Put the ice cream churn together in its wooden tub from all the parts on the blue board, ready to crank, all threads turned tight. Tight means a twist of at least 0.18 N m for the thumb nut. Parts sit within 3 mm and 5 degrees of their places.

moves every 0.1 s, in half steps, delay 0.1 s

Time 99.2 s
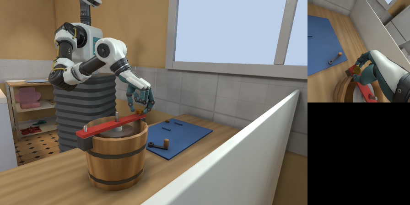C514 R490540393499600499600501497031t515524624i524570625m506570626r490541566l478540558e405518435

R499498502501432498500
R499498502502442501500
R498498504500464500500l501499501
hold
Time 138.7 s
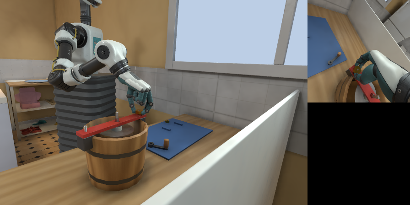C514 R490541393500600500598500479019t513529624i524562625m507563625r490543556l478542551e404521437

R499496502498532499500t508530488i497486495
R497496501498532499500
R499496502500526500500
R499496502500520500500
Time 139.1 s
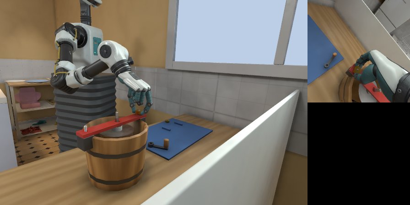C514 R490541393501600500592499461019t512529624i525562625m507563625r490543556l478542551e404524439

R499496502499514502500
R499496502499510502500
R497496501500510500500t510530488m498485493
R497496501500512500500
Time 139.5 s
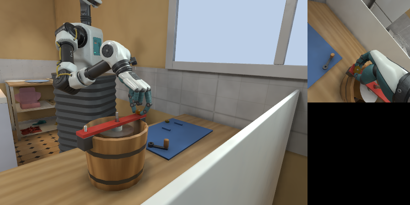C514 R490541393500600500588500453019t512529624i525562625m507563625r490543556l478542551e405525441

R497496501500512500500
R499496502500510500500
R499496502500510500500
R499494502500512500500
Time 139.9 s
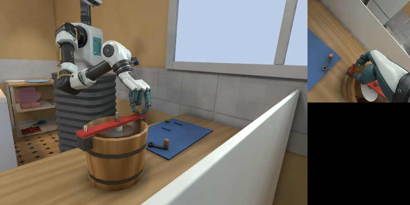C514 R490541393500600500584500446018t512529624i525562625m505563625r490543556l478542551e406526442

R499496502500512500500t511530488i496485494
R499496502497512501500
R499494502497510501500
R497496501500512500500
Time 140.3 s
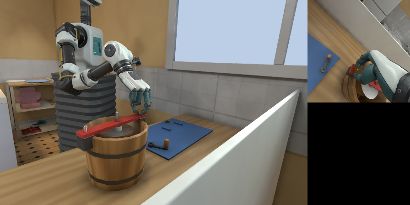C514 R490541393500600500580500440019t513529624i523562625m505563625r490543556l478542551e407526444

R497496501500512500500
R498496504500496500500
hold
hold
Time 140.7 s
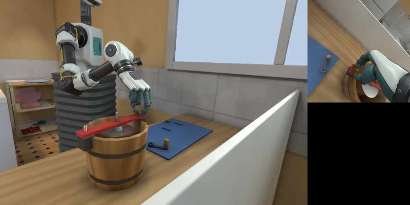C514 R490541393500600500580500440019t514529624i523563625m505563625r490543556l478542551e408527444

hold
hold
R499496502500508500500
R499496502498512499500
R499496502498514499500
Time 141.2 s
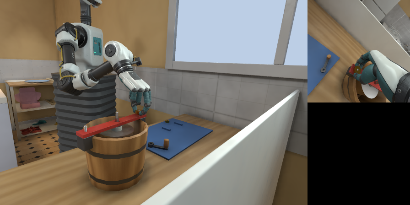C514 R490541393500600500579500439019t514529624i523563625m505563625r490543556l478542551e408527444

R499496502500514500500
R499496502500512500500
R499496502500508500500
hold
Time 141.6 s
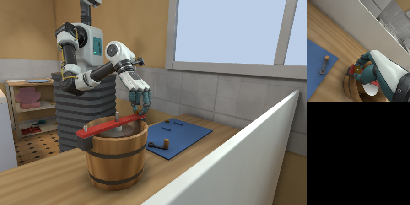C514 R490541393500600500574500433019t513529624i523562625m505563625r490543556l478542551e409528446

hold
R497494501t506516495i499492497m500493497
Rt500501500i500499500m500499500
Rt500498500i500502500m500502500
R498492504t500496500i499504500m500504500
R498486504t501491500i500511500m500510500r500499502l500499501
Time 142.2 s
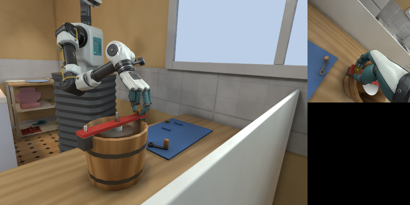C514 R490541393500600500573500432025t513526624i523565625m505566625r490543556l478542551e410527446

R499476506t502491500i500512500r501497503l501498505
R503466512499494502500t502495500i500507500m501506500r500499505l500499503
R509460524499484502500i500501500r500499503l501499505
R518470548499468502500t501501500r500501505l501499504
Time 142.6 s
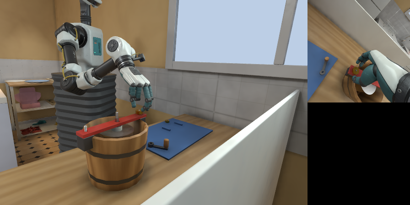C514 R491536394500600500575500434042t514518624i523575625m506574626r490541560l478540555e411527446

R526484569499454502500r500499505
R531502587499448502500r500499504l500499502
R535514597499446502500r500500502
R536526604501446503500r500500501l500500501
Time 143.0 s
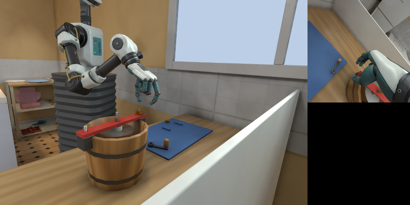C514 R496535408498600499592501460040t515519624i524574625m506574625r490540565l479539559e415527449

R539534608502446501500
R539540612502444501500
R539544612502446501500
R538546614502446501500
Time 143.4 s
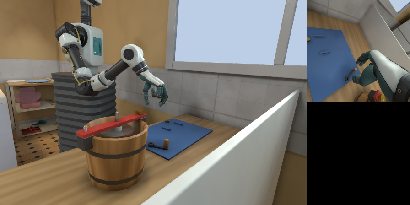C514 R505543430498600498600502498040t515519624i524574625m506574625r490540566l478539559e420532460

R538548614502446501500
R536548613503446499500
R536550613503448499500
R535548611503450499500
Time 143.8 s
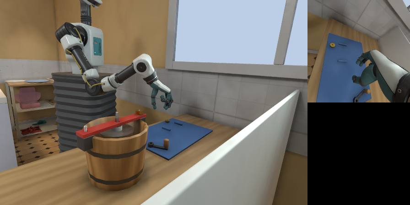C514 R514554455498600499592502539040t515519624i524574625m506574625r490540566l478539559e429534478

R536550613501448498500
R535548612501448498500
R533548612501448498500
R532544604501452498500
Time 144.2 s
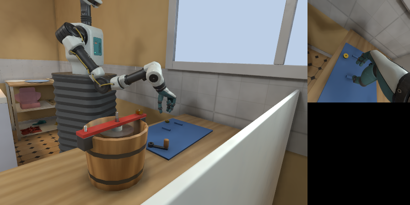C514 R522565478499600499572501570040t515519624i524574625m506574625r490540566l478539559e436530490

R527538589501460498500
R518528567501470498500
R512518547501478498500
R505508527
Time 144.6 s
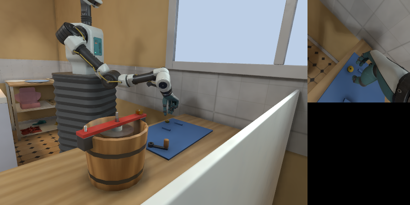C514 R526572491499600499555501583040t515519624i524574625m506574625r490540566l478539559e441526495

hold
hold
hold
hold
R497506503500498500500
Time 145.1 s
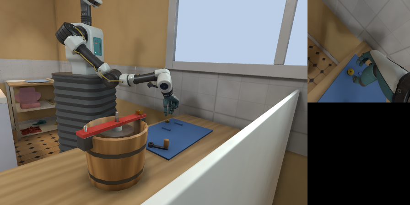C514 R527573493500600500553500585040t515519624i524574625m506574625r490540566l478539559e443524496

R495516502
R494528504
R494536504
R497538503
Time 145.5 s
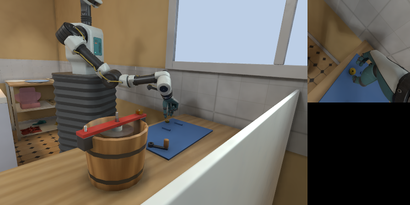C514 R526577493500600500552500585040t515519624i524574625m506574625r490540566l478539559e442525496

R497532501
R499522502
R499516502
R499508502
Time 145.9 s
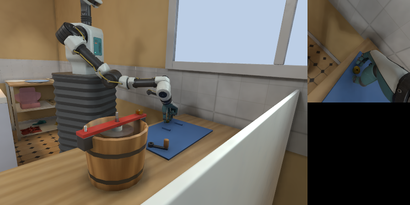C514 R526584493500600500552500585040t515519624i524574625m506574625r490540566l478539559e442525495

hold
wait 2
Rt500505500i500496500m500495500
hold
Ri500496500m500495500
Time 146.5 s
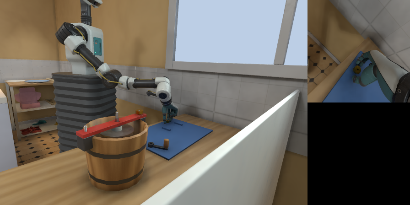C514 R526585493500600500552500585036t515522624i524572625m506572626r490540566l478539559e442525495

Rt500504500i500496500m500494500
Rt500504500i500496500m500495500
Rt500504500i500496500m500494500
Rt500504500i500496500m500494500
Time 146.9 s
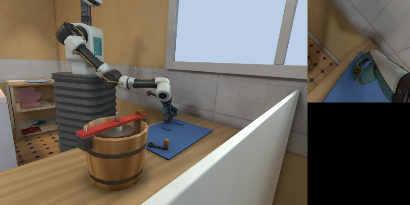C514 R526585493500600500552500585025t515526624i524567625m506566626r490540566l478539559e442525495

Rt500499500i500496500m500499499
Ri500495500
Rt500503499i500499500m500497499
Rt501510498i500499499m500495499r500500499l500500499
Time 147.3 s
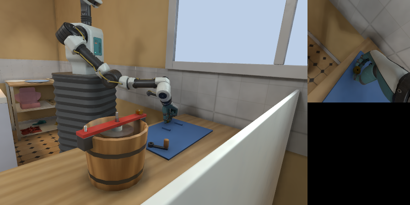C514 R526585493500600500552500585024t515525625i524563626m506564625r490540566l478539559e442525495

Rt501514497i499498498m500493498r500500497l501500497
R499490502t501512497i499496499m500494498
R498480504r500500497l501501497
R497462497501502498500t500510498r500500497l501501498
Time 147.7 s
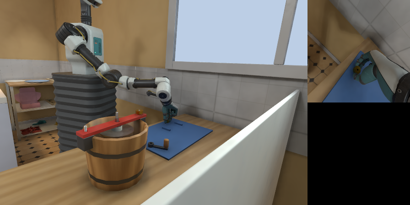C514 R526584493500600500552500585021t516528624i524564625m506563626r490540563l479539557e442525495

R495444482500506500500l500500498
R490428458500514500500m500493497r500500497l500500498
R487418432499520502500t500512497i499495498m500492497l500500498
R481416412499524502500t500514496i499494498r500501497l500501498
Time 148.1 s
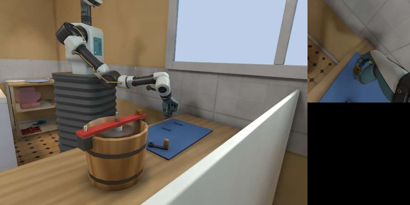C514 R525573487500600500558500582021t516528624i523564625m507563625r490540560l479540554e440527493

R478416400499524502500t500515496m499491497l500501498
R476420394500524500500
R476420393500524500500r499501499l500501499
R476422394500524500500l500501499
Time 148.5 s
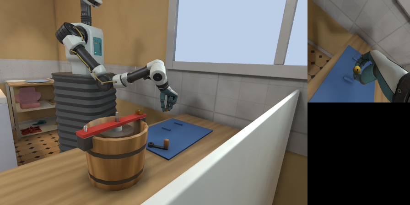C514 R520556467500600500571500571020t516528624i523564625m506562626r490541557l478541552e437528479

R476422394500524500500
R475424396500524500500r500501499
R475424396499524502500
R474428398499524502500
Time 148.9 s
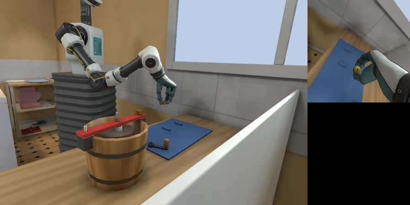C514 R515542445500600500582500558020t516528624i523564625m506562626r490542556l478542551e434523462

R475432405498522499500
R479444425498518499500
R485458447500514500500
R492474470500508500500
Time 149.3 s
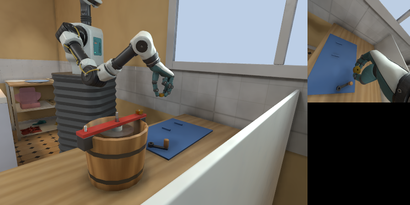C514 R511530428500600500588501547020t516528624i523564625m506562626r490542556l478542551e431518452

R496486489
hold
hold
hold
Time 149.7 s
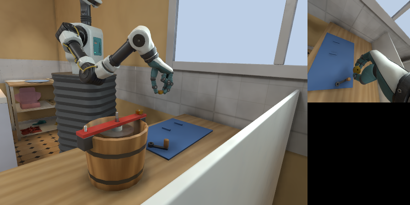C514 R510527424499600500590501543020t516528624i523564625m506562626r490542556l478542551e431516449

B501498496
B505492485
B511484469
B516476454
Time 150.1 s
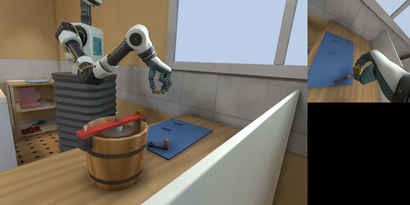C514 R507527419500600499591501541020t516528624i523564625m506562626r490542556l478542551e430516447

B520470442
B521466436
Rt499514496m500491496r500501500 B522464432
B521466435
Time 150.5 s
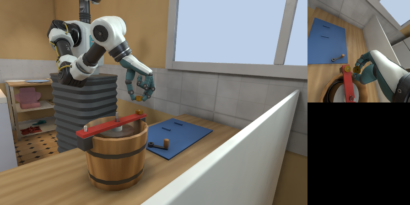C514 R487528383499600500597501523020t516528624i523564625m506562626r490542556l478542551e417515428

B519469441
B516474450
B512482464
B507490480
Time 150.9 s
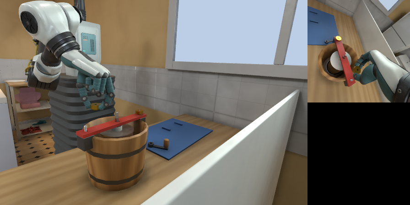C514 R462528355500600500600500507020t515528624i523563625m506562626r490543556l478542551e399516410

hold
hold
hold
hold
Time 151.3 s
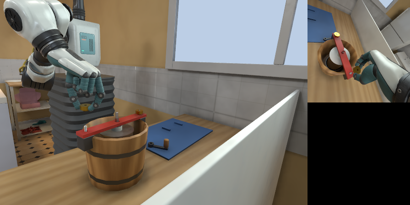C514 R459527353499600500600501505020t515528624i523563625m506562626r490543556l478542551e396516407

hold
hold
hold
hold
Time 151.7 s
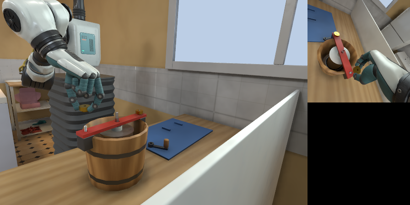C514 R458528352499600500600501505020t515528624i523563625m506562626r490543556l478542551e396515407

hold
hold
Rt501514496i500495499m500490495
R499500502
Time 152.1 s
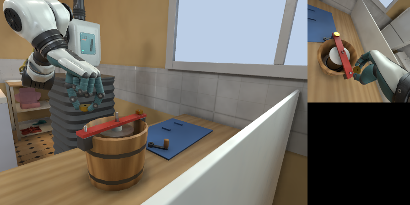C514 R459527352499600500600501505020t515528624i523563625m506562626r490543556l478542551e396516407

R498508499
R499518497t500510498i499498500m499493497r500500499
R500526500i499498499
R499528502
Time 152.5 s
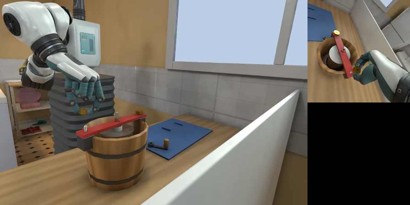C514 R458530351499600500600501505021t515527624i524563626m506562625r490543556l478542551e396516407

R501526503
R501516503
R500506504499500497500
R498498504
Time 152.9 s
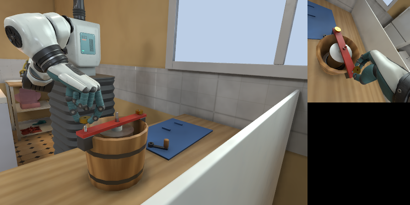C514 R459536351500600500600500505021t515527625i524564625m506562625r490543556l478542551e395518408

hold
hold
hold
R501498503499500502500
R499502502
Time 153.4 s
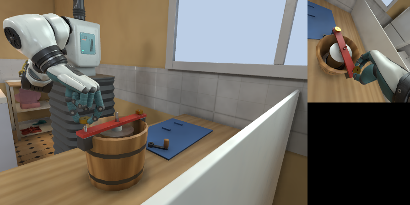C514 R459536351500600500600500505021t515527625i524564625m506562625r490543556l478542551e394518408

R499504502
R499506502
R501506503
R500506504
